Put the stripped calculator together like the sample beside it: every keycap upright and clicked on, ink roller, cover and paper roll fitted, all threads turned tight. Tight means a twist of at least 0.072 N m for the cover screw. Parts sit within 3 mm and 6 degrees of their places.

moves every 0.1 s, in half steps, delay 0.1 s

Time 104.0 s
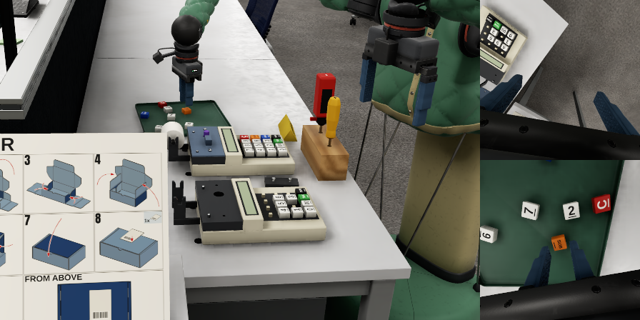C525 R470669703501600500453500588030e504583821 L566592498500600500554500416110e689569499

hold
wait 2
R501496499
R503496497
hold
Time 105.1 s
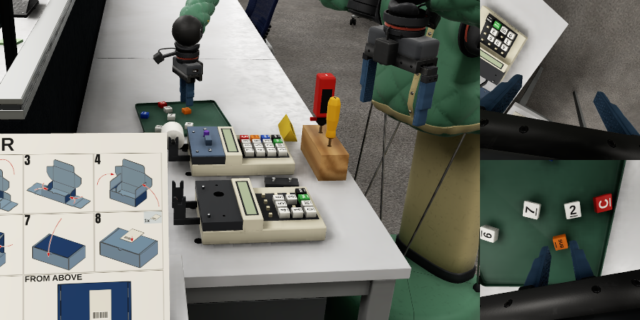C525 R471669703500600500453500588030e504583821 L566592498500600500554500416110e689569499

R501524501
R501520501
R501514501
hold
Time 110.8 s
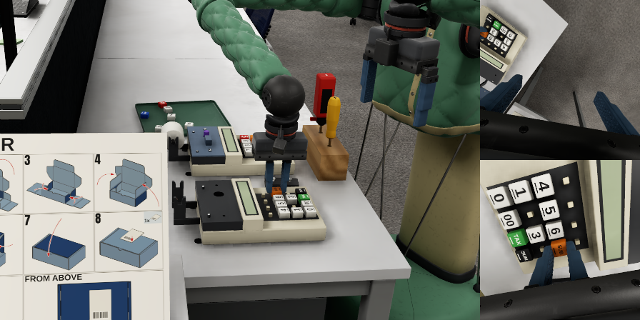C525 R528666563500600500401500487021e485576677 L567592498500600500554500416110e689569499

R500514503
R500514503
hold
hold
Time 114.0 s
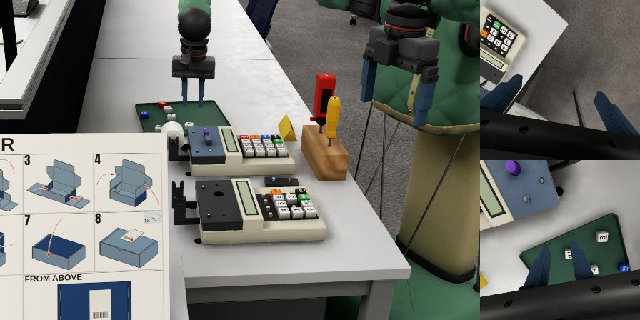C525 R476654660500600500400500496030e482571782 L567592498500600500554500416110e689569499

R445508603e535522581
R446516598500504500500e534520569
R453540586
R462558571
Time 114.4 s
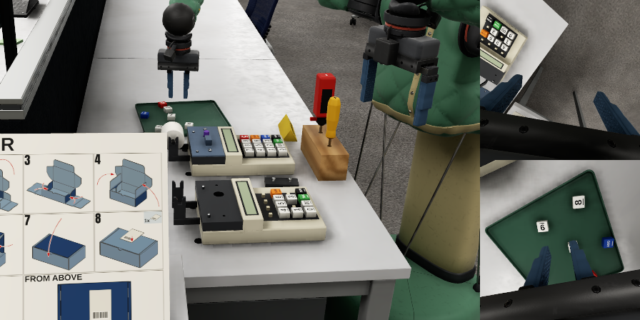C525 R464657681500600499400500499030e490575801 L567592498500600500554500416110e689569499

R478558543501502501500
R490548521
R499528507
hold
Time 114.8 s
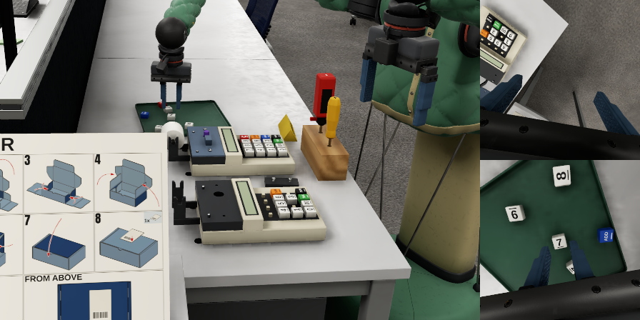C525 R460669689500600500400500500030e494581807 L566592498500600500554500416110e689569499

hold
hold
hold
hold
R501498499
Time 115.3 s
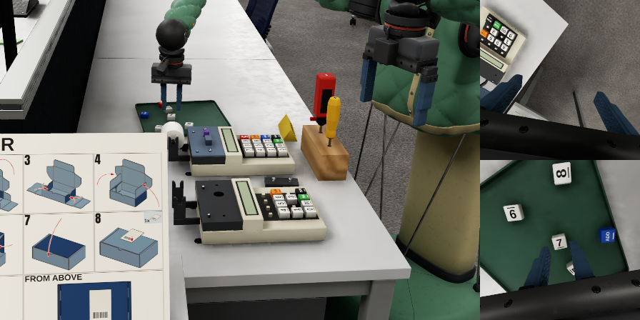C525 R460669690500600500400500500030e494581808 L566592498500600500554500416110e689569499

R501496499
R501496499
hold
hold
hold
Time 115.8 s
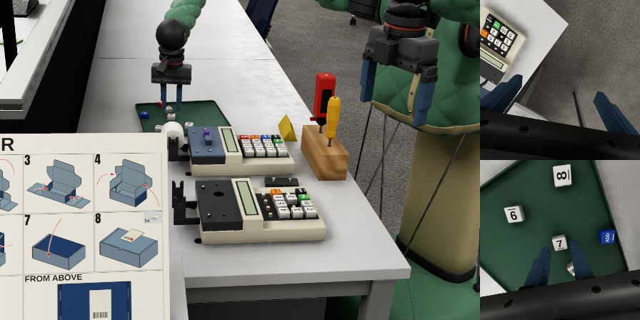C525 R460669689500600500400500500030e494581807 L566592498500600500554500416110e689569499

R501512501
R501524501
R501524501
R501516501
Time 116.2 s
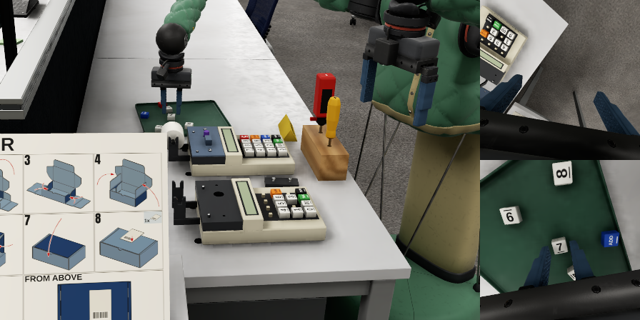C525 R460672689500600500400500500030e493582807 L567592498500600500554500416110e689569499

R501510501
hold
hold
R503496500500500500470
hold
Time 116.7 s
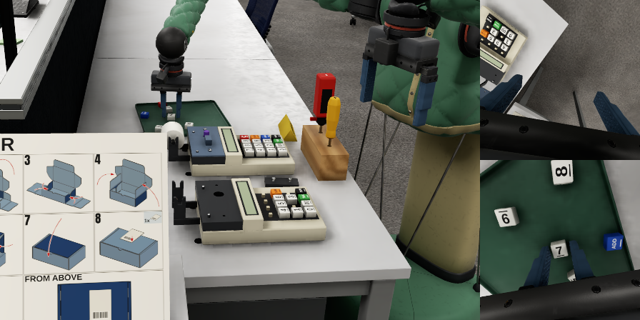C525 R460675689500600500400500500030e493583806 L566592498500600500554500416110e689569499

hold
hold
R501494501
R501470501500502500500e496488490
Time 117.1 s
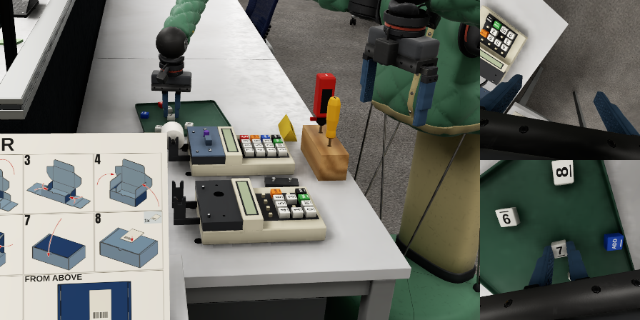C525 R460675689500600500400500500021e493583806 L566592498500600500554500416110e689569499

R503440497500506500500e499478496
R510414481500514500500e494474489
R519408463500522500500e485468472
R530420437500526500500
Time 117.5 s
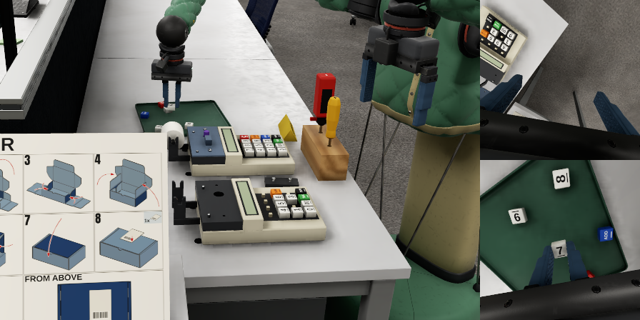C525 R461664688500600500400500505021e493579807 L567592498500600500554500416110e689569499

R538444417500526500500
R544468403501526499500
R545484399500526500500e453478393
R546492397500526500500e456480390
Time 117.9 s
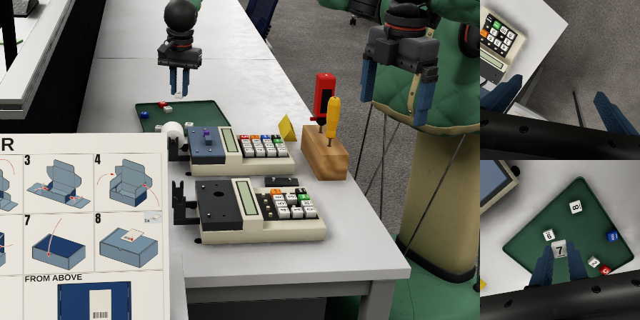C525 R468651671500600500403500524021e487573794 L567592498500600500554500416110e689569499

R546496400497526500500e463482395
R548498402497526500500
R546496400499526499500
R545498399500526500500
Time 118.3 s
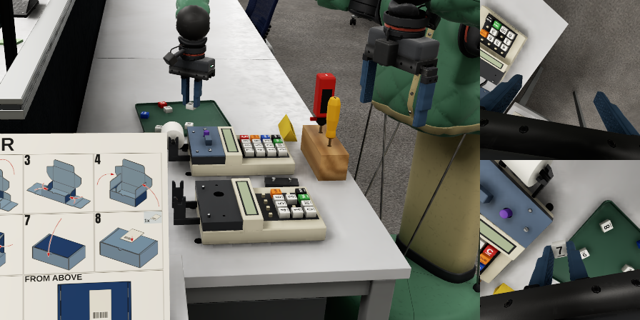C525 R478651648500600500410500543021e479569772 L567592498500600500554500416110e689569499

R548498396499526501500e478492379
R545498402499526501500e485492380
R546496400499526499500e490496379
R546498400499526499500e494500383
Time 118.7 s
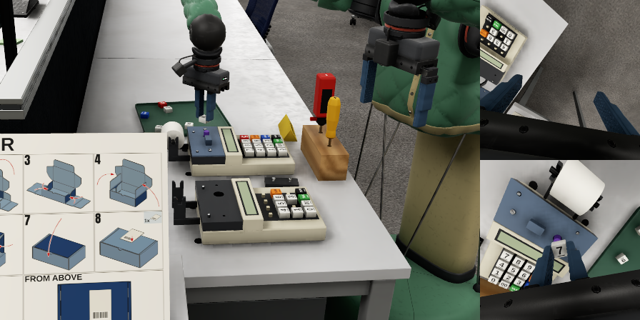C525 R487651626500600500420499560021e475566748 L567592497500600500554500416110e689569499

R546498397499526501500
R546496397499526501500
R546496400497526500500
R546498400499526499500e515504381
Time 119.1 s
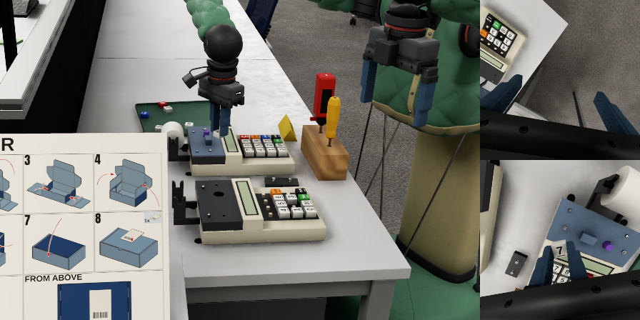C525 R497651604500600501433499574021e474565724 L567592497500600500554500416110e689569499

R545498402500526500500
R546496397499526501500
R545496402499526501500
R545496402499526501500
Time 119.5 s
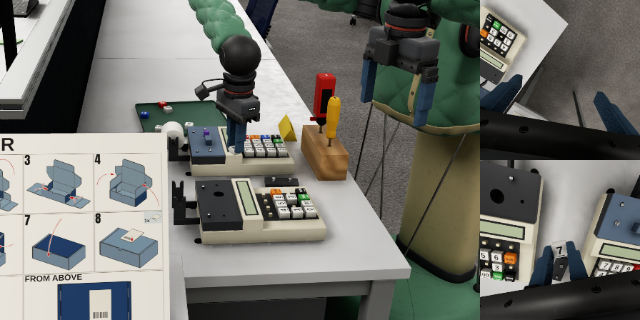C525 R507651581500600501449500586021e478565701 L567592497500600500554500416110e689569499

R546496400499526501500
R546500400497526500500e545514388
R545506402499526499500
R545520404500526500500
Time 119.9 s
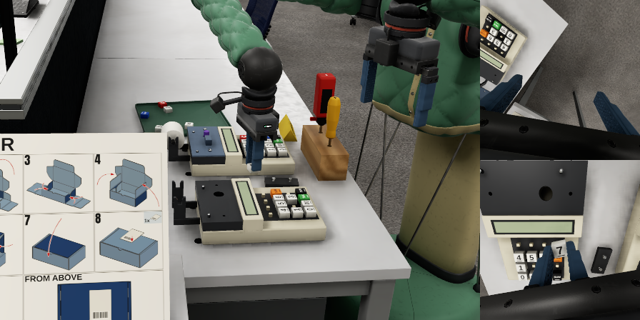C525 R516651559500600500466500594021e486565679 L567592497500600500554500416110e689569499

R540534416499524501500
R525540446497520500500
R512538476497514500500
R503524497
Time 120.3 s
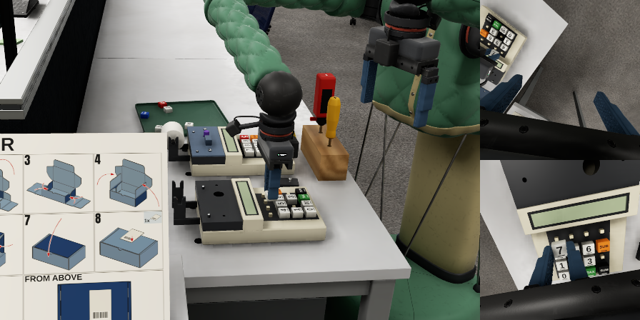C525 R524658541500600501484499599021e494571661 L567592497500600500554500416110e689569499

hold
hold
hold
hold
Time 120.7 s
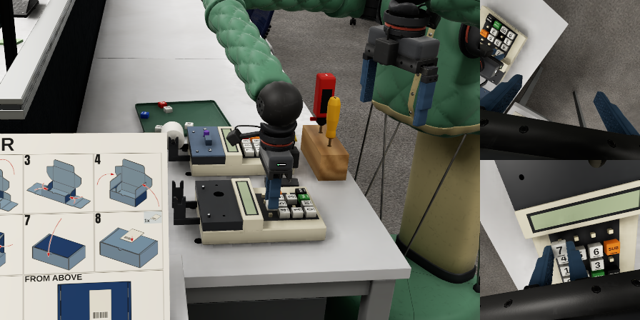C525 R525661541500600500486500599021e495573660 L567592498500600500554500416110e689569499

hold
hold
R499496504
hold
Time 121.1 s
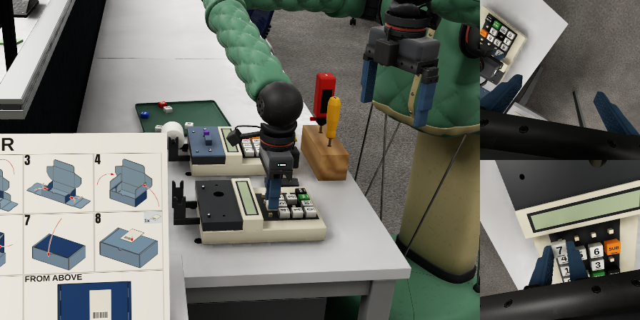C525 R525661540500600500486500599021e495573660 L567592497500600500554500416110e689569499

hold
hold
R500506503
R500516503
R500518503
